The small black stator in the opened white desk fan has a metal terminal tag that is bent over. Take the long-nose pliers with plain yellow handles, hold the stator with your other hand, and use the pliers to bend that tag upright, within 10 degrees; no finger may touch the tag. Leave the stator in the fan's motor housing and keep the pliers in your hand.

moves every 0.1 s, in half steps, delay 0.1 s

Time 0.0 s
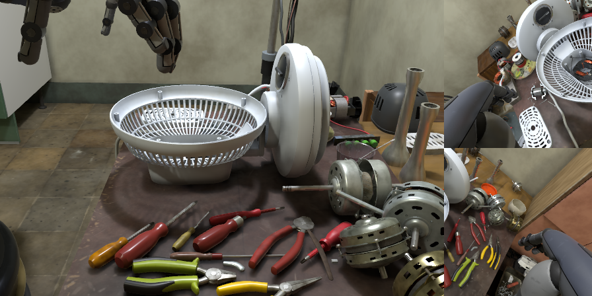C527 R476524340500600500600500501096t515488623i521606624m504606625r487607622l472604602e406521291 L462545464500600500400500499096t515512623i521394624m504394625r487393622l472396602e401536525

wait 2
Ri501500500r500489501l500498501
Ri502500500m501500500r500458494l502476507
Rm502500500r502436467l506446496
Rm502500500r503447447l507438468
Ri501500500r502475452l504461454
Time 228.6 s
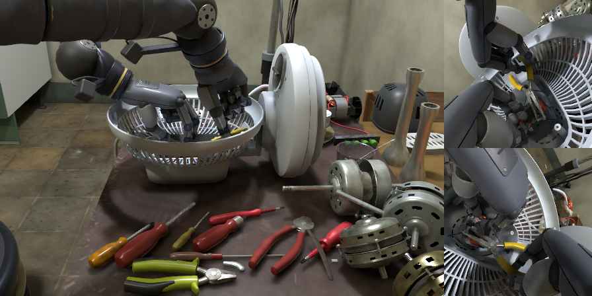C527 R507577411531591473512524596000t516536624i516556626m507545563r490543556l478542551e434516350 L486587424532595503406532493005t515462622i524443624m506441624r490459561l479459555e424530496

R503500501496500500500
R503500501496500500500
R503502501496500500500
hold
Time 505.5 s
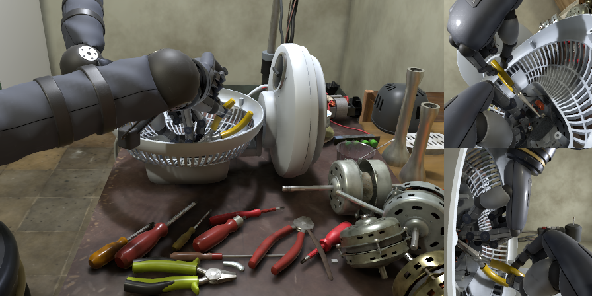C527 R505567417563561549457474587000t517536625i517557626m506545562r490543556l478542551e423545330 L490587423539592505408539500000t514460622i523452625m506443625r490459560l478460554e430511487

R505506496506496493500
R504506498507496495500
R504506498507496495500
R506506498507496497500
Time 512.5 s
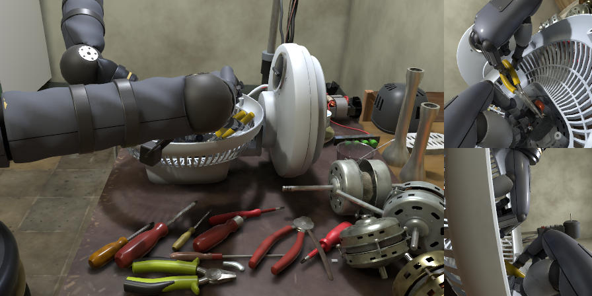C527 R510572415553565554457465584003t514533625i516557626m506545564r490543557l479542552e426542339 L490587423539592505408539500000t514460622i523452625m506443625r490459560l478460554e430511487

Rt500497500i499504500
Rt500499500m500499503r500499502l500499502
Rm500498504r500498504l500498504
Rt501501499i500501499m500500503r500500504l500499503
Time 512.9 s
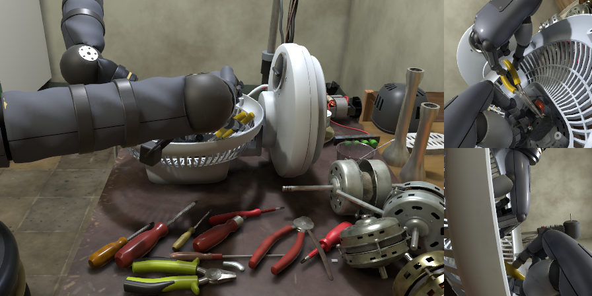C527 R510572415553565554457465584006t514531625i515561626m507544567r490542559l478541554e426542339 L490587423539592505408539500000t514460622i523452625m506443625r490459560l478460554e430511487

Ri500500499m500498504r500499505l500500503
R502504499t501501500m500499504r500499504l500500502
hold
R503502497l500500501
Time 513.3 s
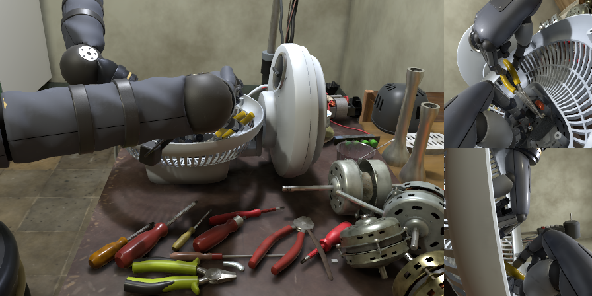C527 R510572415553565554457465584005t515532625i515561625m507542571r490540564l478540557e426543339 L490587423539592505408539500000t514460622i523452625m506443625r490459560l478460554e430511487

R503500497m500501501l501500501
R503500497m500501501r500500501
Rm500501502
Rl500499501
hold
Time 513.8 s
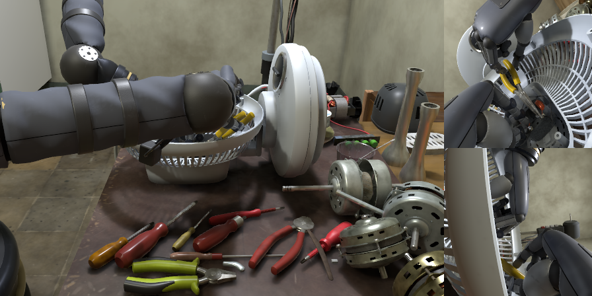C527 R510571414553565554457465584005t515532625i515561625m507543574r490540565l479539559e426542338 L490587423539592505408539500000t514460622i523452625m506443625r490459560l478460554e430511487

hold
R503504501497502503500
R504506500495502504500
R504506498493502505500
R504506498493502505500
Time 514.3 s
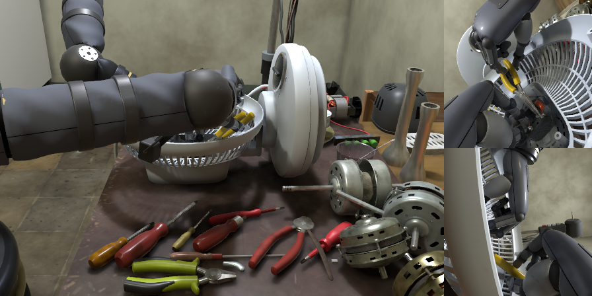C527 R510572414552568551459467585005t515532625i515561625m507543574r490540565l478539559e426541338 L490587423539592505408539500000t514460622i523452625m506443625r490459560l478460554e430511487

R504504500493502505500
R504506500495502504500l500500501
R504506500495504504500
R504506500495504504500
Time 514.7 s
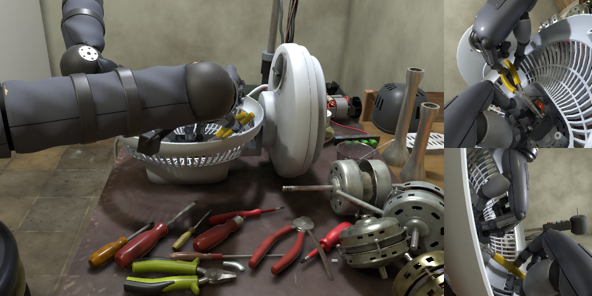C527 R510572414551571548462469587005t515532625i515561625m507543574r490540566l478539559e427540339 L490587423539592505408539500000t514460622i523452625m506443625r490459560l478460554e430511487

hold
R503504501498500501500
hold
hold
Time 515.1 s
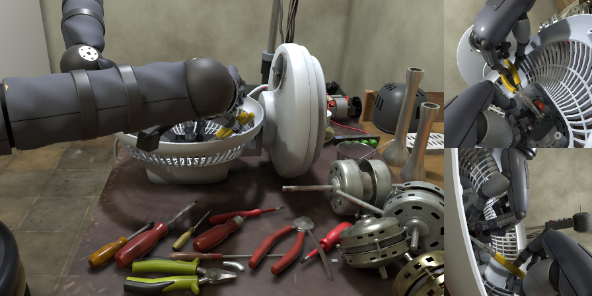C527 R510572414551573546463470588005t515532625i515561625m507543574r490540566l478539560e427539339 L490587423539592505408539500000t514460622i523452625m506443625r490459560l478460554e430511487

R502504499497502503500
R504506500495502504500
R504506500493502505500
R504506500493502505500
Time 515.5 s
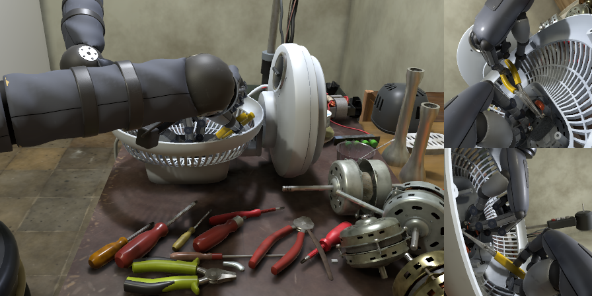C527 R511573413550575543464472589005t515532625i515561625m507543574r490540566l478539560e428538339 L490587423539592505408539500000t514460622i523452625m506443625r490459560l478460554e430511487

R504504500495502504500
R504504500495502504500
R503504501493502505500
R503504501493504505500
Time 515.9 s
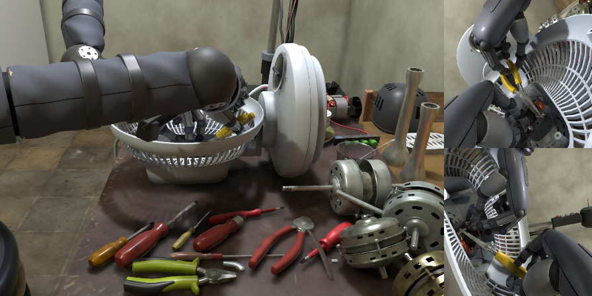C527 R511573413548578539467475591005t515532625i515561625m507543574r490540566l478539560e428537340 L490587423539592505408539500000t514460622i523452625m506443625r490459560l478460554e430511487

hold
R504504500
hold
hold
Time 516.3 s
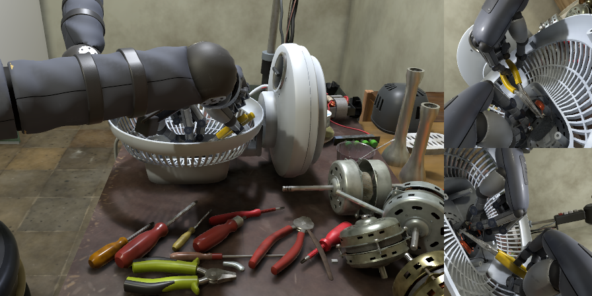C527 R511573413548579537468476592005t515532625i515561625m507543574r490540566l478539560e429536340 L490587423539592505408539500000t514460622i523452625m506443625r490459560l478460554e430511487

R503504501499500503500
R503506501495502504500
R504506500493502505500
R504506500493502505500
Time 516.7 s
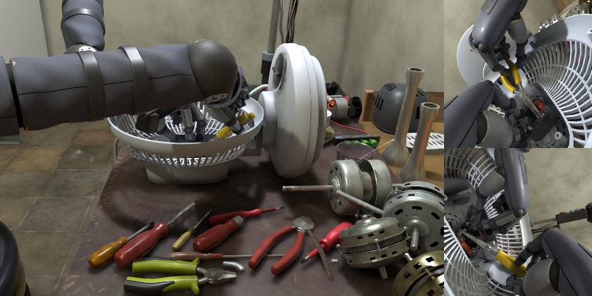C527 R511573413547581535469478593005t515532625i515561625m507543574r490540566l478539560e429535341 L490587423539592505408539500000t514460622i523452625m506443625r490459560l478460554e430511487

R504506500495502504500
R503506501495504504500
R503504503493504505500
R505504502493502505500
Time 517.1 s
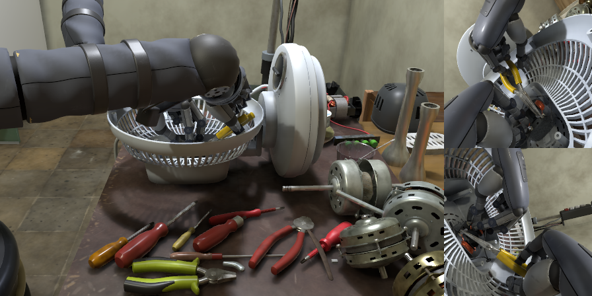C527 R511574413545584530472481594005t515532625i515561625m507543574r490540566l478539560e430533342 L490587423539592505408539500000t514460622i523452625m506443625r490459560l478460554e430511487

hold
hold
hold
R502506499496502502500
R503506501495502504500
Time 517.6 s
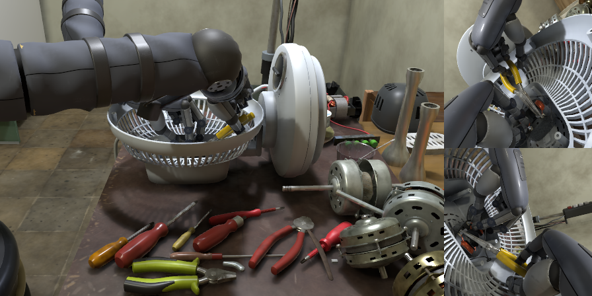C527 R511574413544585529473482595005t515532625i515561625m507543574r490540566l478539560e430532343 L490587423539592505408539500000t514460622i523452625m506443625r490459560l478460554e430511487

R505504502495502504500
R505504502495502504500
R503504503493504505500
R503506503493504505500
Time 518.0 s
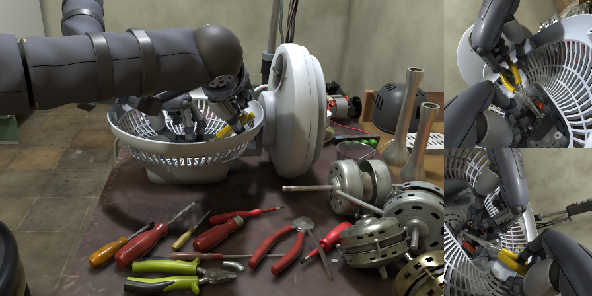C527 R512574413542587525475485596005t515532625i515561625m507543574r490540566l478539560e431531345 L490587423539592505408539500000t514460622i523452625m506443625r490459560l478460554e430511487

R505506502495502504500
R504506500495502504500
hold
hold
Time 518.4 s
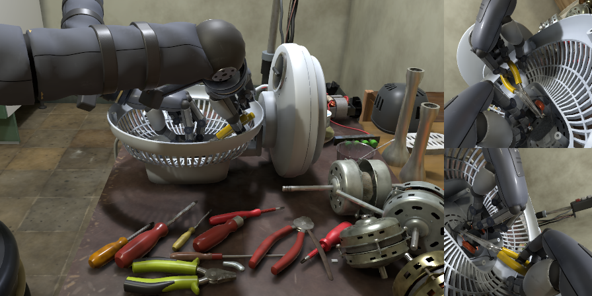C527 R512575413540589520477488597005t515532625i515561625m507543574r490540566l478539560e431529347 L490587423539592505408539500000t514460622i523452625m506443625r490459560l478460554e430511487

R501502502498502501500t500498499i500502500
R501502502496504500500
R501500502493508499500t500498500
R499498503493512499500e501488478
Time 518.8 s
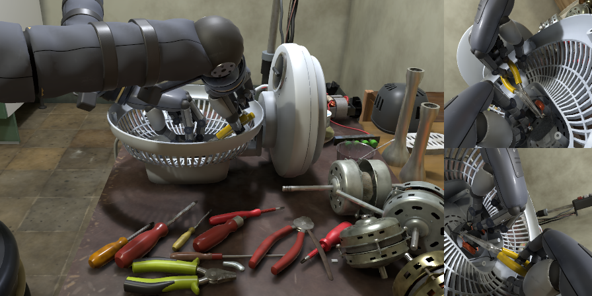C527 R512575414541590518479490597007t515531624i516562625m507544574r490540566l478539560e431529346 L490587423539592505408539500000t514460622i523452625m506443625r490459560l478460554e430511487

R497498503493514499500
R497500503493514499500
R497500503491514499500
R497498503491512499500
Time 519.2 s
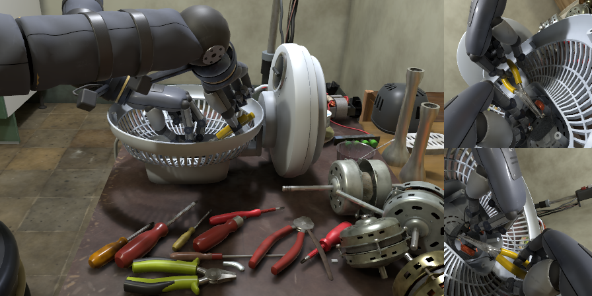C527 R511574414543590508489496599008t515530625i516563625m507544574r490540566l478539560e432526341 L490587423539592505408539500000t514460622i523452625m506443625r490459560l478460554e430511487

R497498503493512499500
R497498503493514499500
R497498503491514499500
R498500505494512501500
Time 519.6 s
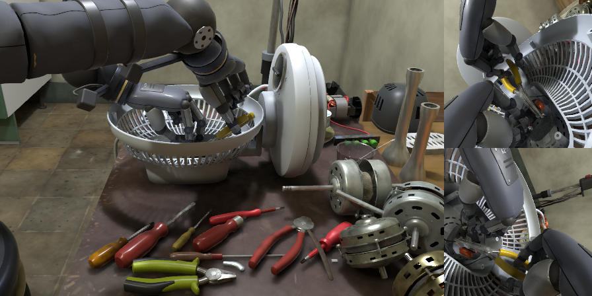C527 R510572414544590498499502600008t515530625i516563625m507544574r490540566l478539560e432523340 L490587423539592505408539500000t514460622i523452625m506443625r490459560l478460554e430511487

R500500504496508500500
R501502502496506500500
hold
hold
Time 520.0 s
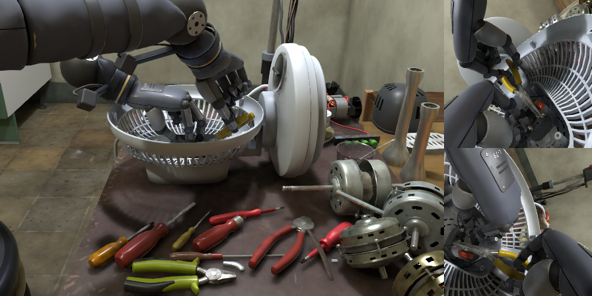C527 R509572414545589492505506600008t515530625i516563625m507544574r490540566l478539560e432521340 L490587423539592505408539500000t514460622i523452625m506443625r490459560l478460554e430511487

hold
Rt500506500i500496500
hold
R503504501t500504500i500496500
Rt500499499i500496500
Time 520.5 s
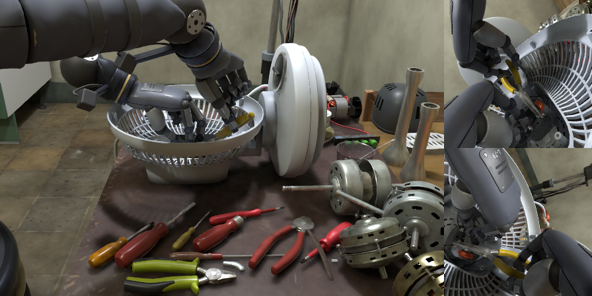C527 R509572414545589492505506600003t515534625i516560625m507544574r490540566l478539560e432521340 L490587423539592505408539500000t514460622i523452625m506443625r490459560l478460554e430511487

Rt500504499i500498500
Rt501507498i501497499m500500498r500500498l501500498
Rm500500497r500500497
Ri501496499m500500497l501500497
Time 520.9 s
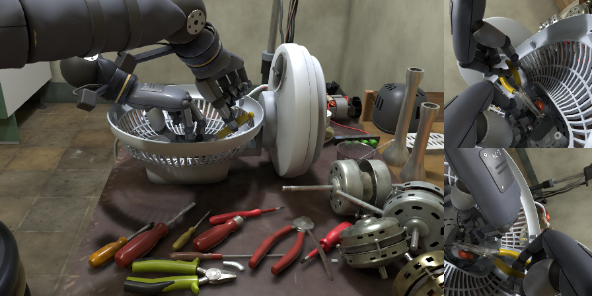C527 R509572414545589492505506600002t515535624i516559626m507544573r490540565l479539559e432521340 L490587423539592505408539500000t514460622i523452625m506443625r490459560l478460554e430511487

Rm500500497r500500497
Rm500500497r500501498l500501498
hold
hold
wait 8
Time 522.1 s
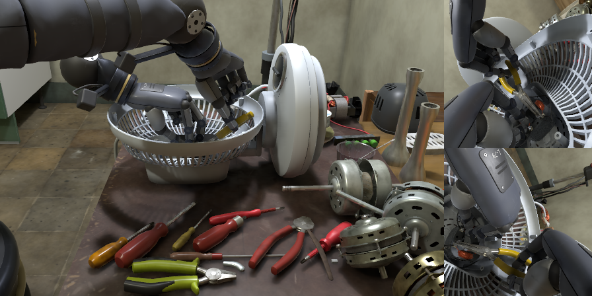C527 R509572414545589492505506600001t515535624i516559626m507544568r490541561l479540556e432521340 L490587423539592505408539500000t514460622i523452625m506443625r490459560l478460554e430511487

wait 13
Rt500503500i500497499
Rt500501500i500499500
Rt500499500i500501500
Rt500498499i500503500
Rt500497500i500504500
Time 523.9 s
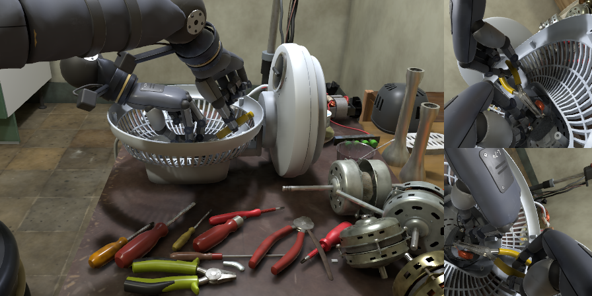C527 R509572414545589492505506600003t515533625i516560626m507544568r490541561l479540556e432521340 L490587423539592505408539500000t514460622i523452625m506443625r490459560l478460554e430511487

Rt500497500
Ri499503500m500500501r500500501l500500501
Rm500500502r500500502l500500502
Rl500499502
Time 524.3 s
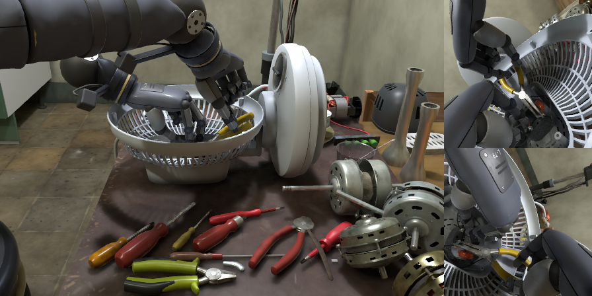C527 R509572414545589492505506600008t515531625i515564626m507544569r490541562l478540556e432521340 L490587423539592505408539500000t514460622i523452625m506443625r490459560l478460554e430511487

Rm500500502r500500502l500499502
Ri500499500m499500502r500500502
Rm499500502l500500502
Rm500500502r500500502
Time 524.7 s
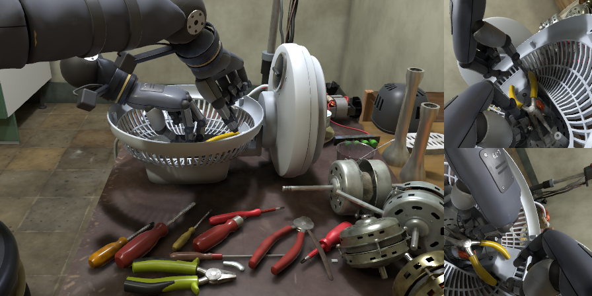C527 R509572414545589492505506600008t515531625i515563626m506544573r490541566l478539560e432521340 L490587423539592505408539500000t514460622i523452625m506443625r490459560l478460554e430511487

Rm500500502r500499501
Rm500500502r500499501
R503504501
R503506501
R504506500
R504506500
hold
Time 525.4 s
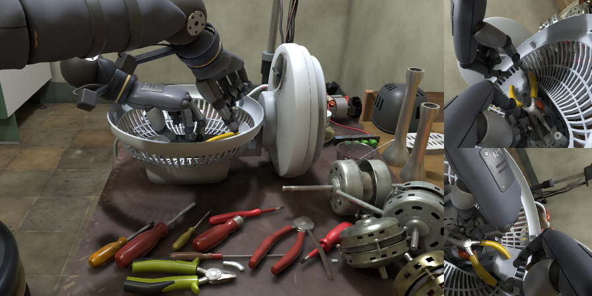C527 R509572415545589493505506600008t515531625i515563626m506543574r490540566l478539560e432521341 L490587423539592505408539500000t514460622i523452625m506443625r490459560l478460554e430511487

hold
Rt500502500i500497500
Rt500505500i500494500
Rt500505500i500494500
Rt500505500i501493500
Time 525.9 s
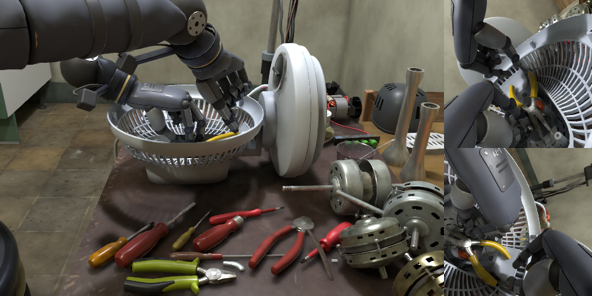C527 R509572415545589492505506600002t515534625i516558626m506544574r490540566l478539560e432521341 L490587423539592505408539500000t514460622i523452625m506443625r490459560l478460554e430511487

Rt500505500i501493500
Rt500505500i501494499
Rt500505500
Rt500504500
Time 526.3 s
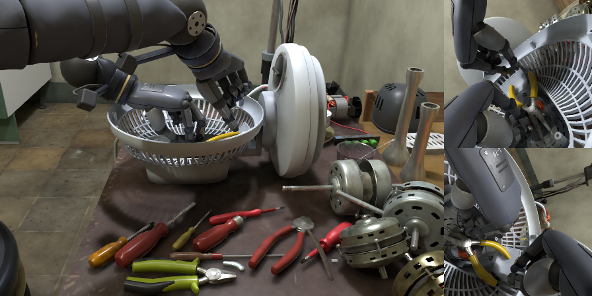C527 R509572415545589492505506600000t515539625i517552626m506544574r490540566l478539560e432521341 L490587423539592505408539500000t514460622i523452625m506443625r490459560l478460554e430511487

Rt501505498i501494498m500500499r500500499l501500499
Rm500500497r500500497l501500497
hold
Rm500500497r500500497
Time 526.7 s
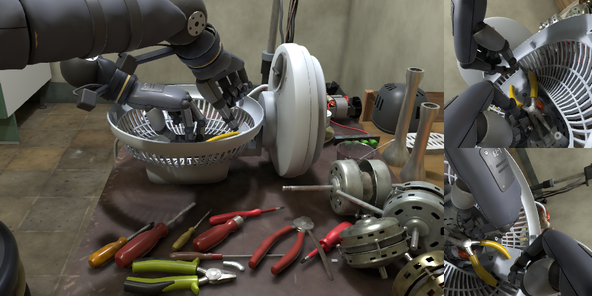C527 R509572415545589492505506600000t515540624i517551625m506544571r491540563l479539557e432521341 L490587423539592505408539500000t514460622i523452625m506443625r490459560l478460554e430511487

Rm500500497r500501498l500501498
hold
Rr499501498
Rt500504499i501496499m500500499
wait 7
Ri500497499
hold
hold
hold
Rt500503499
hold
hold
hold
hold
hold
hold
R501506497501502502500
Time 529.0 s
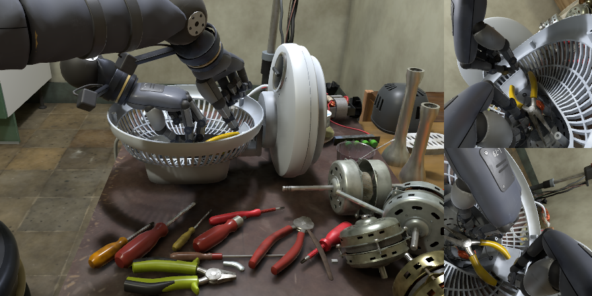C527 R509572415545589492505506600000t515539624i517551625m506544568r490541561l479540555e432521341 L490587423539592505408539500000t514460622i523452625m506443625r490459560l478460554e430511487

R498508496502504506500t500502499i500499500m500500501r500500501
R496508495504504509500t500497499i499506500m500500504r500500502l500500502
R493508494507506510500t500496500i499507500m500500506r500498503l500500503
R492510492507508512500t500492500i498514501r500499503l500500502
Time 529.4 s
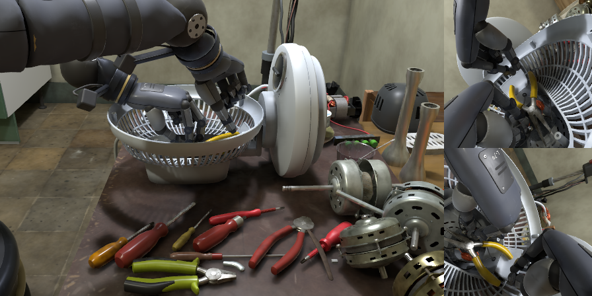C527 R508573413540592494508503600000t515537624i516554626m506543572r490540563l478540557e432522339 L490587423539592505408539500000t514460622i523452625m506443625r490459560l478460554e430511487

R492510492507508512500t500497500i500506499r500500502l500500502
R495510493507506512500t500494500i499508499r500500502
R495510493507506512500r500500502
R492510492507508512500i499504500l501499501e501500491
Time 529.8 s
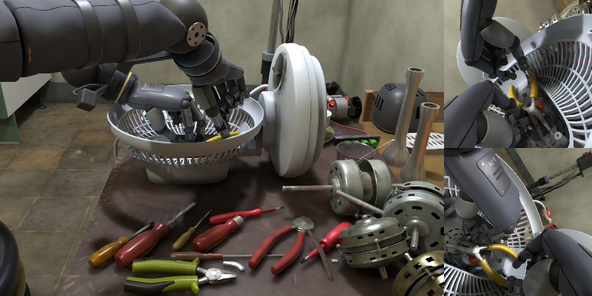C527 R506575412531595497514499599007t515531624i515563625m506544574r490540565l478540559e431524337 L490587423539592505408539500000t514460622i523452625m506443625r490459560l478460554e430511487

R492510492507508512500r500501501
R492510492507508512500
R494512492507508512500
R495512493507506510500
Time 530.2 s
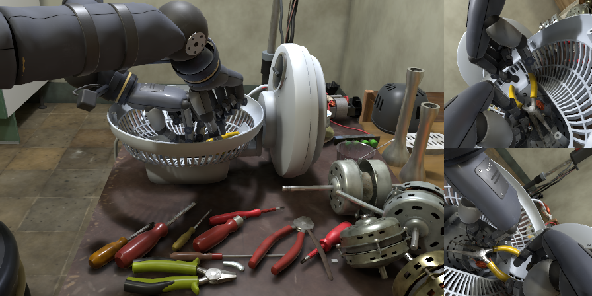C527 R503576410523597501520495598010t515530624i515564625m506544574r490540566l479539560e431524335 L490587423539592505408539500000t514460622i523452625m506443625r490459560l478460554e430511487

R496512495504504509500
R498512496502502506500
R504512498502502504500
R504512500
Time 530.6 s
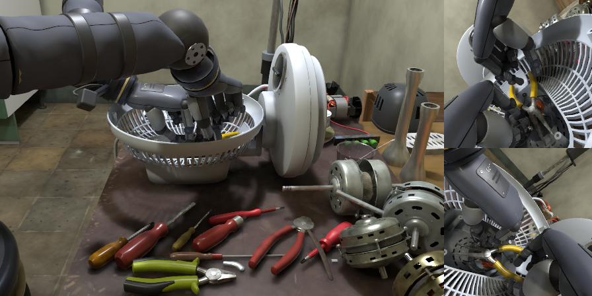C527 R502578410519598503522493597010t515529624i515564625m506544574r490540566l479539560e430526334 L490587423539592505408539500000t514460622i523452625m506443625r490459560l478460554e430511487

R503512501
R503512501
R504512500
R505512502
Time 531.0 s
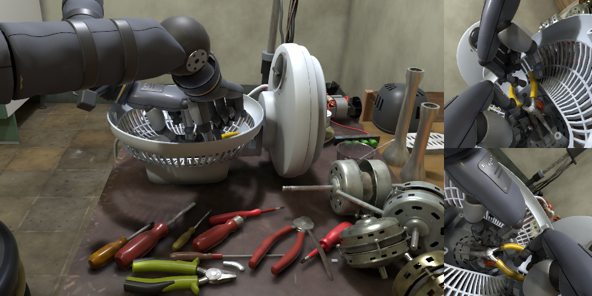C527 R503580410519598503523493597010t515529624i515564625m506544574r490540566l479539560e430527335 L490587423539592505408539500000t514460622i523452625m506443625r490459560l478460554e430511487

R504512500
R504510500
R504510498
Rt500499501
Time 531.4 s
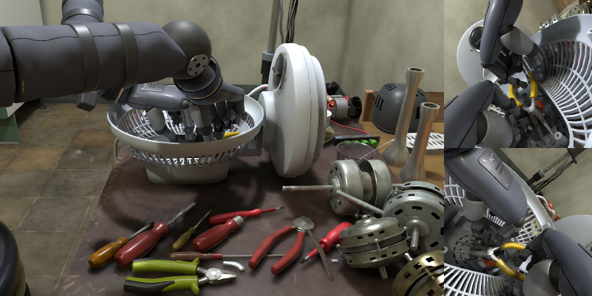C527 R503581410519598503523493597008t515531624i515564625m506544574r490540566l479539560e430528336 L490587423539592505408539500000t514460622i523452625m506443625r490459560l478460554e430511487

hold
Rt500498501
Rt500497501
hold
Rt500496501
Rt500502501i500497500
Rt500503500i500496500
Rt500504500
R502508499t500505500i501496500
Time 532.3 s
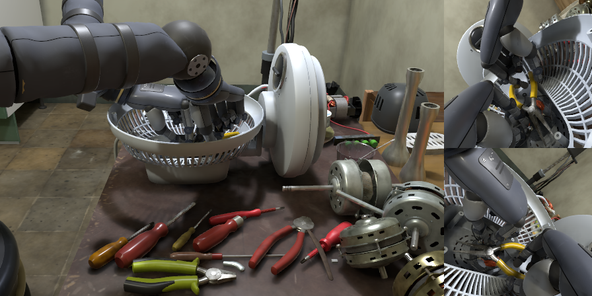C527 R503581410519598503523493597003t515535624i515562625m506544574r490540566l479539560e430528336 L490587423539592505408539500000t514460622i523452625m506443625r490459560l478460554e430511487

Ri501496500
Rt500498500i501496500
Rt500502499i500496499m500500499r500500499
Rt500503498i500496498m500500497r500500497l500500498
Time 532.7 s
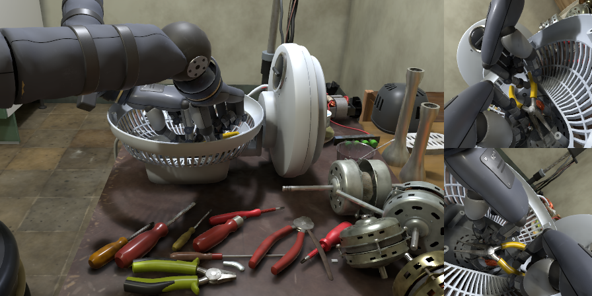C527 R503581410519598503523493597000t515536624i516559626m506544574r490540566l479539560e430528336 L490587423539592505408539500000t514460622i523452625m506443625r490459560l478460554e430511487

Rt500506498i500495498
Rt501505499m500500497r500500497l500500497
Rm500500497r500500497
hold
Rm500500498r500501498l500501498
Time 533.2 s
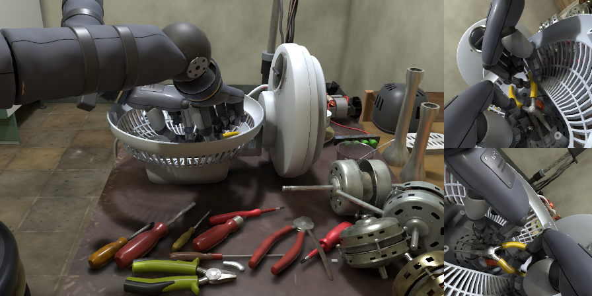C527 R503582410519598503523493597000t515537624i516559625m506544570r490540562l479539556e430528336 L490587423539592505408539500000t514460622i523452625m506443625r490459560l478460554e430511487

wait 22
Rt500503499i500497499
Rt500501500i500499500
Rt500499500i500501500
Rt500497500i500503500
Rt500496500i499504500
Rt500496500
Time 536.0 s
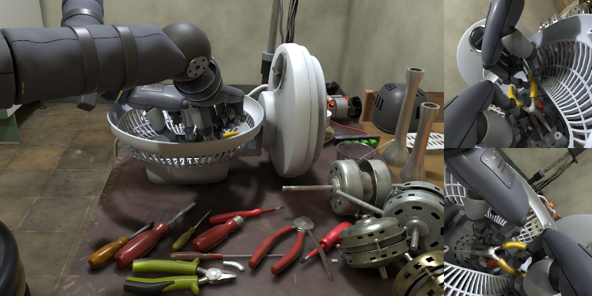C527 R503582410519598503523493597002t515536624i516562625m506544569r490541561l478541555e430528336 L490587423539592505408539500000t514460622i523452625m506443625r490459560l478460554e430511487

Rt500496500
Rt500495501i500500499
hold
Rt500495501
Rt500495501i500500501
Rt501494501
hold
R504508498
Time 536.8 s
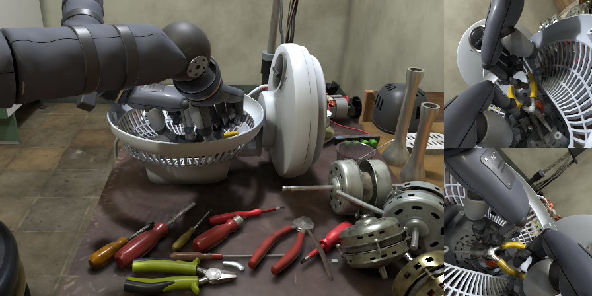C527 R503581410519598503523493597005t516534624i515563626m506544569r490541561l478541555e430528336 L490587423539592505408539500000t514460622i523452625m506443625r490459560l478460554e430511487

R504510498t500494501
R504512498
Rt499493502
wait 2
R504514498t499493502
hold
Rt499501501i501493500m500500506r500499505l501499505 L498530505
Rt499503501
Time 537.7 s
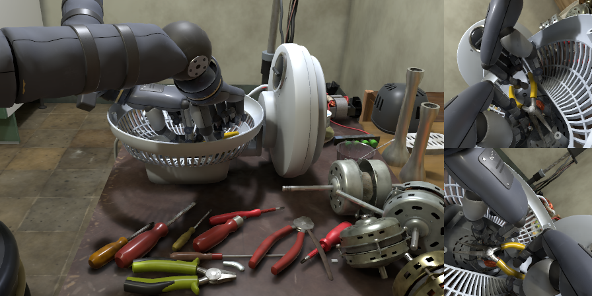C527 R503581410519598503523493597004t516534624i516562626m506544570r490541561l478540556e430528336 L490587423539592505408539500000t514460623i523452625m506443625r490459560l478460554e430511487

Rt499504500i501493499
Rt499500500
Rt500502499i501493498m500500498r500501499l500500499
Rm500500497r500500497l500500497
Rt500502499
Rm500500497r500500497
